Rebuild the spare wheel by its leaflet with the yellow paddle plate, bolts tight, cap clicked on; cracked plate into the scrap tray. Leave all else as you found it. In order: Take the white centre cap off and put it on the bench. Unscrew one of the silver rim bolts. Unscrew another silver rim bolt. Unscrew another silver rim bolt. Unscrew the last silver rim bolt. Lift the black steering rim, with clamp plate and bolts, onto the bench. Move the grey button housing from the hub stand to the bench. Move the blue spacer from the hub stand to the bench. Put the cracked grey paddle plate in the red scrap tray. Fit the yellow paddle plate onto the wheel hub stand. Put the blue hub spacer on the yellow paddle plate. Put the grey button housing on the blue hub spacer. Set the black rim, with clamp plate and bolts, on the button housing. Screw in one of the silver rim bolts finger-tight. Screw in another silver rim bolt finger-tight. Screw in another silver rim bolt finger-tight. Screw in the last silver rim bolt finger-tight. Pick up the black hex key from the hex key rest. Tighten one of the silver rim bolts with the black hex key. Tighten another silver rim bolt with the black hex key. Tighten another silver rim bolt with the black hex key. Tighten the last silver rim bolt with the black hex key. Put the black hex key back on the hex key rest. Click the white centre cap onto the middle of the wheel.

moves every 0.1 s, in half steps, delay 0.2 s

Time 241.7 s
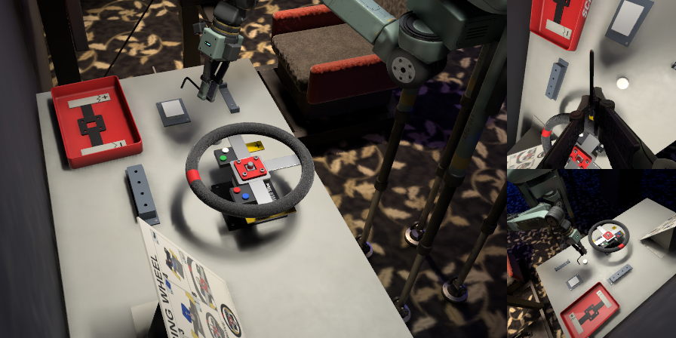C546 R478708517465588468564547561003e551681611

R474558548466514534500
R481558544466512534500
R486558538470510530500
R487560531473508524500
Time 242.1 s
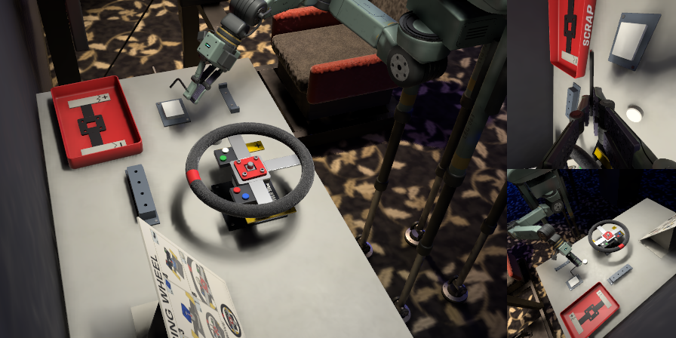C546 R470720529441566454556575537003e566706625

R492556521484504515500
R497548508493502507500
R499544501
R499542501e511526498
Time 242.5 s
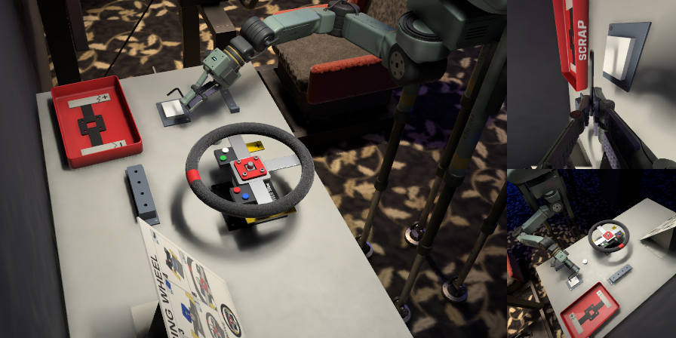C546 R468732535430549448545587521003e576726627

R500526503e508512500
Re501498501
R501502499
hold
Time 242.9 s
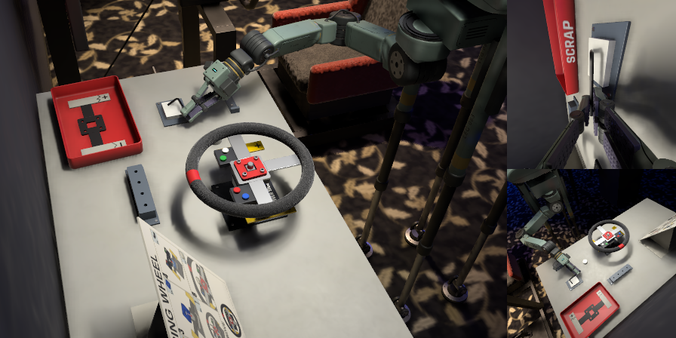C546 R468739535429548448544587520003e577729626

R500502497500500500510
R500502497500500500506
R500500500
hold
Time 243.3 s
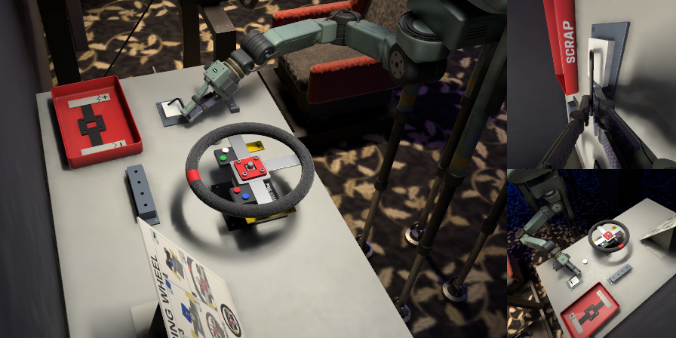C546 R468739535429548448544587521008e577729626

hold
R500504500
R500508500500500497500
R497508500503500486500
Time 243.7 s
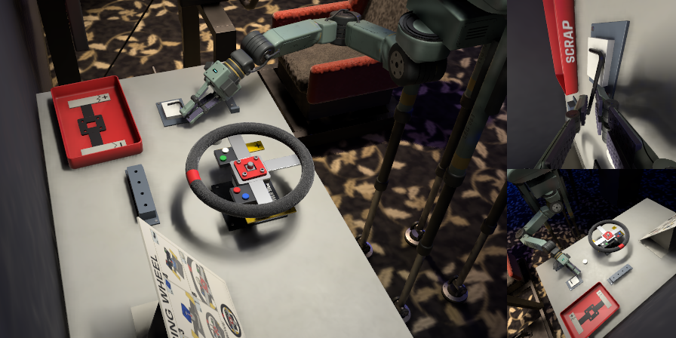C546 R468739535429548448544587521012e577729626

R497504500507500472500
R500502500511500465500
R503502500511500465500
R504498502513500464500
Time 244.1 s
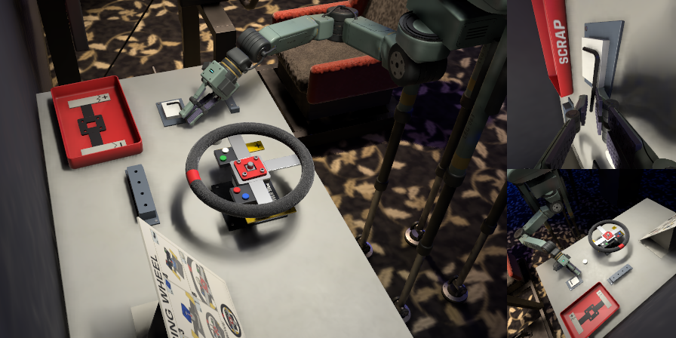C546 R468741535435557449553581523012e573724626

R506494503511500465500
R507490502511500465500
R508484503513500467500
R511468506517498474500
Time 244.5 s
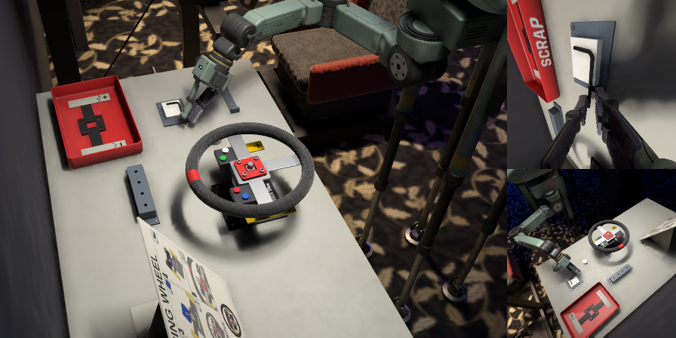C546 R469740535456578456575559530012e560707622

R517456509522494480500
R526456498530476486500
R532466482537458490540
R536480465538440495500
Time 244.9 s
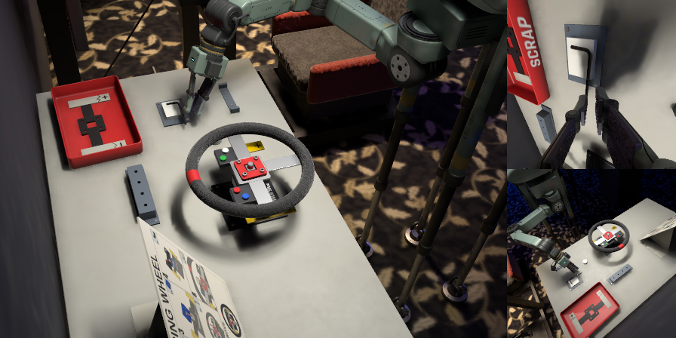C546 R472733537472590467582540540012e553693616

R536494453537428496500
R538500449533422494500
R538500449530422491500
R533508456524430491500
